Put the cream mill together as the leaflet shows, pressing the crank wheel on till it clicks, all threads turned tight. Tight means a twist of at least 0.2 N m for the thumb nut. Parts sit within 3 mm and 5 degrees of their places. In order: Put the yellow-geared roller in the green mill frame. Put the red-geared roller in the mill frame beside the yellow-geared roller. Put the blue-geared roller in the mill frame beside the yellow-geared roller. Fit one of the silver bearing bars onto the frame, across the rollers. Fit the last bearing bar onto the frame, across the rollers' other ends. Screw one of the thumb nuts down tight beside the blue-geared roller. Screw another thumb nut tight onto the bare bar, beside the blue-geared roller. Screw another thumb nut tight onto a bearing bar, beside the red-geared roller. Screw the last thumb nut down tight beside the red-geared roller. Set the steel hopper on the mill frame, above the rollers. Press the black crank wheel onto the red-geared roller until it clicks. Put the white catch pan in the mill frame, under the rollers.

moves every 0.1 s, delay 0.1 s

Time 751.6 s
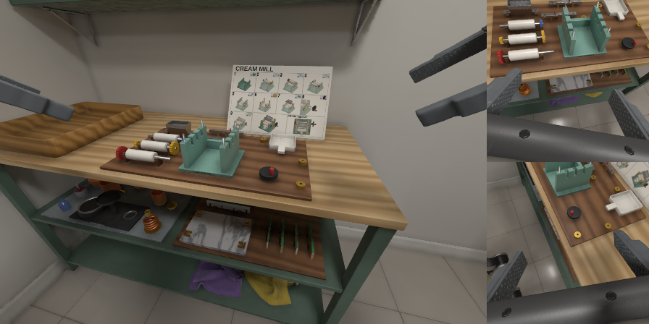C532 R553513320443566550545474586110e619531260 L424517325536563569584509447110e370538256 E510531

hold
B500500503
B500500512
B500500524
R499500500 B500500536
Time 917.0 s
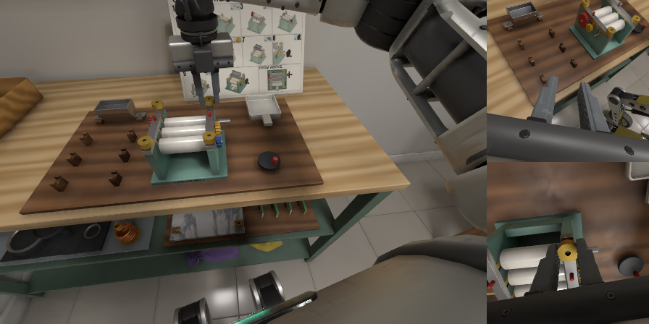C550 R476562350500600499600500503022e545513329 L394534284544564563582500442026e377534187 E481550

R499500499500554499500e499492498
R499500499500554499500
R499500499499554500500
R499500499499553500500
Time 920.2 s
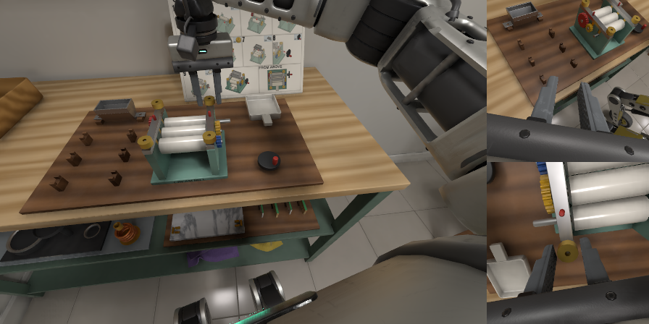C550 R476562350500600500410500457031e544519330 L394534284544564563582500442026e377534187 E481550

R500500500500466500500
R500500500500488500500
hold
hold
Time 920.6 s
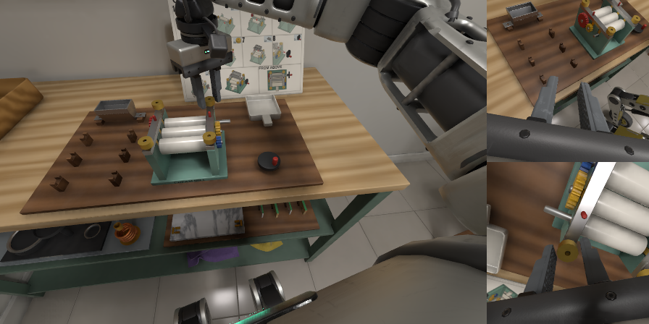C550 R476562350500600500426500432031e544519330 L394534284544564563582500442026e377534187 E481550

R500500500500523500469
R500500500500546500500
R500500500500553500500
R500500500500554500500
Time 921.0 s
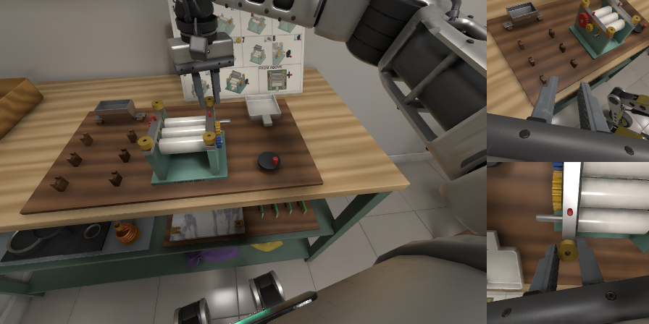C550 R476563350500600500400500490024e544519330 L394534284544564563582500442026e377534187 E481550

R500500500500554500500
R500500500500554500500
R500500500500554499500
R500500500500554499500
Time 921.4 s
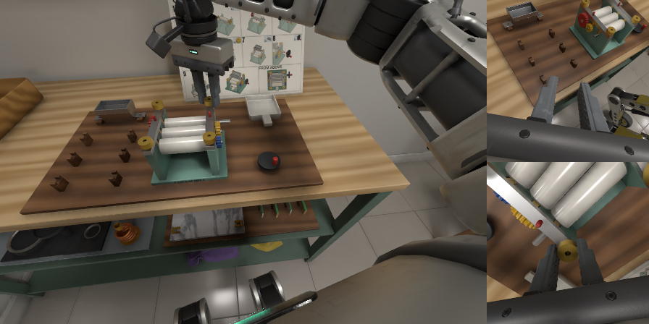C550 R476563351500600500419500559024e544518330 L394534284544564563582500442026e377534187 E481550

R500500500500554499500e498494499
R500500500500554499500
R500500500500553499500
R500500500499553500500
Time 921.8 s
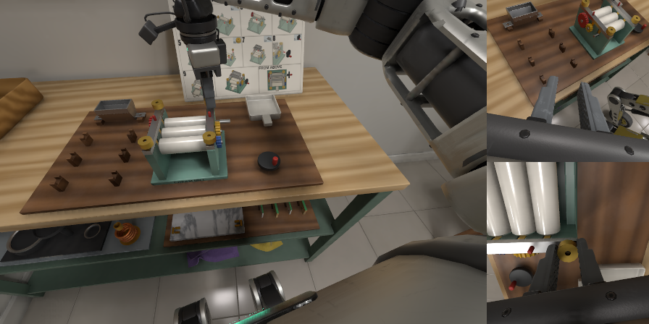C550 R476563351501600500498500600024e544516329 L394534284544564563582500442026e377534187 E481550

R500500499500554500500
R500500499500554500500
R500500499499554500500
R500500499499554499500
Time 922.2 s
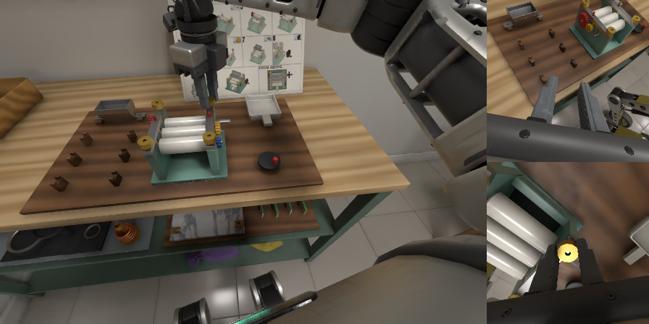C550 R476563351500600499572500569024e544515329 L394534284544564563582500442026e377534187 E481550

R500500499499554499500e500492498
R500499499500554500500
R499499499500553499500
R499499499500553499500
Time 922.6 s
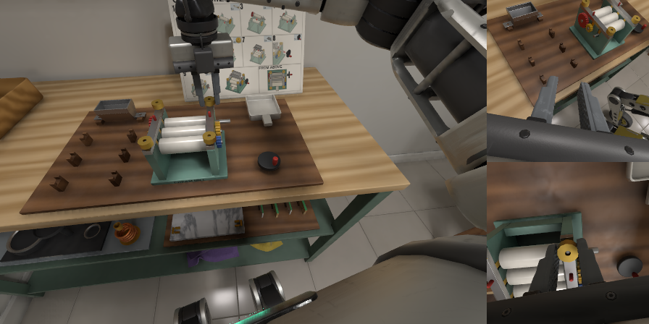C550 R476562350500600499600500505024e544512328 L394534284544564563582500442026e377534187 E481550

R499499499500554499500
R499499499500554499500
R499499499500554499500
R500499500500551500500
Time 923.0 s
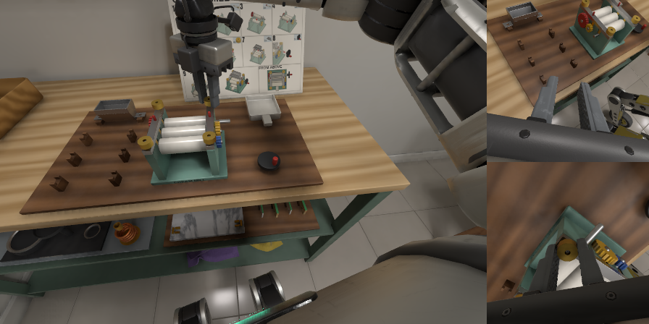C550 R476562350500600499572499431024e544510328 L394534284544564563582500442026e377534187 E481550

R501500501500532500500
hold
hold
hold
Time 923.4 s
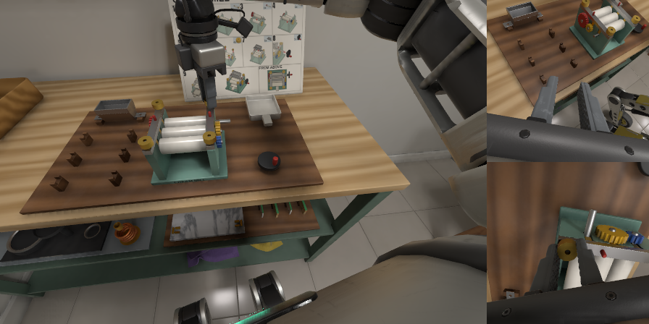C550 R476562350499600499551500414022e545510328 L394534284545564563582500442026e377534187 E481550

hold
R500500500500514500500
R500500500500525500500
R500500500500518500500
hold
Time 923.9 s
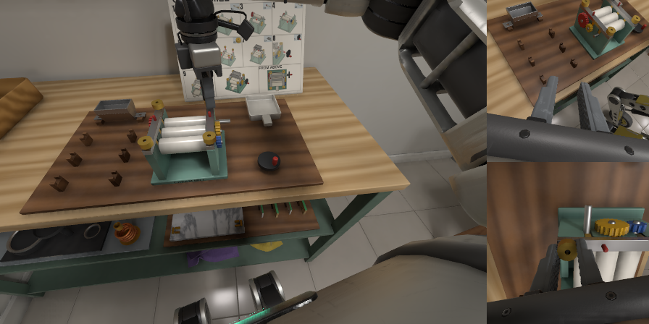C550 R476562350499600500532500405022e545509328 L394534284545564563582500442026e377534187 E481550

hold
R501500500500503499510 L501503506500498500540
R501499500500503499509 L502506515500496500540
R500494500500501500500 L504510526501494500540
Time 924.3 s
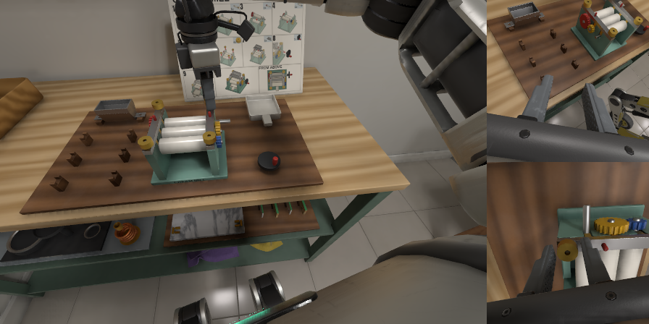C550 R476562350500600500529500404032e545509328 L395535287543564564583500445067e376533188 E481550

R501489500500499501500 L504514536501492500540
R505484499501493503500 L505517542501490499530
R510482498502485505500 L506519545501488499500
R516483497504475507500 L506519546501488500500
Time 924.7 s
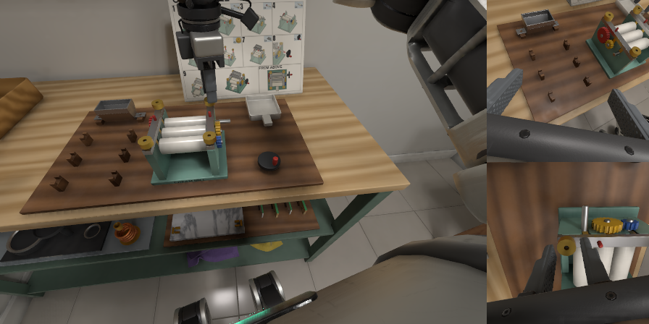C550 R478556350495600501540503408031e549507327 L397543305533563570591499457108e373528197 E481550

R521487496507467509500 L506519546501488500500
R523491495509463510500 L505519546502488500500
R524493495510462510500 L505518546502488500500e497487540
R524493495512462510500 L505518546501488500500e499486542
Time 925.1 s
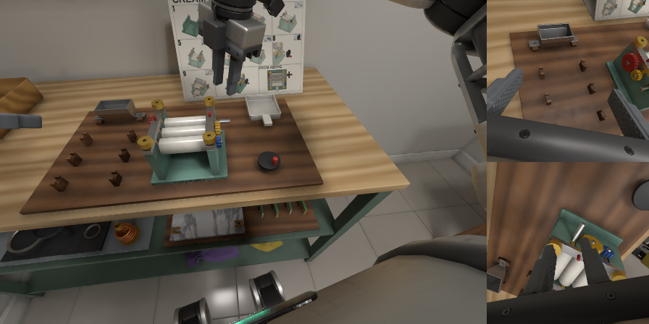C550 R488551348479597507580522444031e569510325 L399551325521562576597500474108e370523214 E481550

R525492495514463509500 L505518546501488500500e502490545
R525492495516464508500 L505519546502487500500e506492548
R524492495517464508500 L505519546502487500500e509496549
R524492494519465507500 L505519546502488500500e512501549
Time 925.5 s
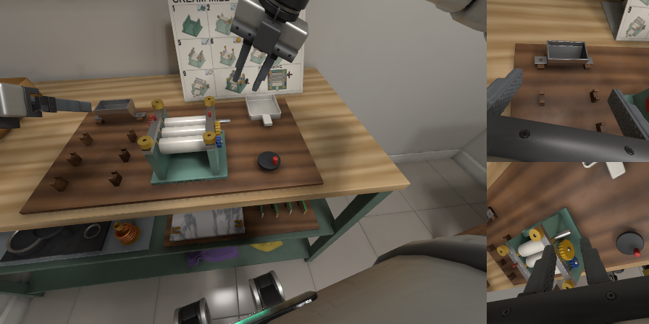C550 R499548346460591512591540501031e588516318 L401560345507560579600500492108e372519235 E481550

R525493494521465506500 L504519546501488500500
R525492495522466506500 L504517543501489500500
R525492495523467506500 L504515538501490500500
R524492494526469505500 L502511528501492500500
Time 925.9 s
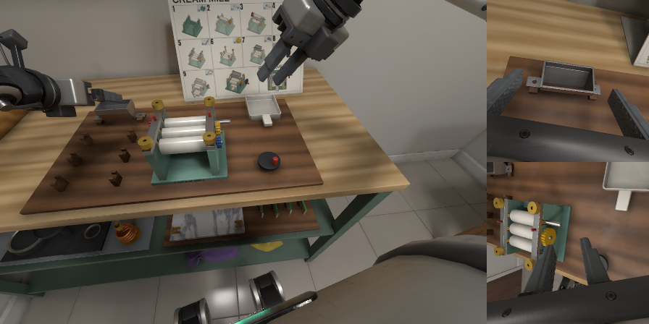C550 R512544343441579517567536564031e604523306 L403569365493560580600500509108e379523254 E481550

R524491494527470505500 L501507518501494501500
R523491494527472504500 L500503509
R522493495525475504500
R516494497519482503500
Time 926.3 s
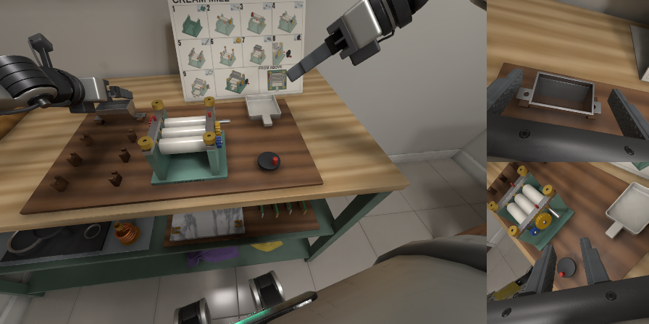C550 R521541341430568520537511592031e615527291 L403570369490559580599500513108e382524259 E481550

R510496498513488502500
hold
R501500500502498500500
hold
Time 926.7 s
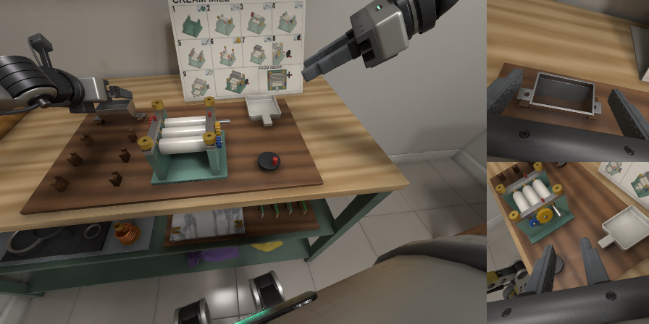C550 R523539341426564520526500596031e617527287 L403570369489559580599500513108e382524259 E481550

hold
L500504502
L499508503
L499513505
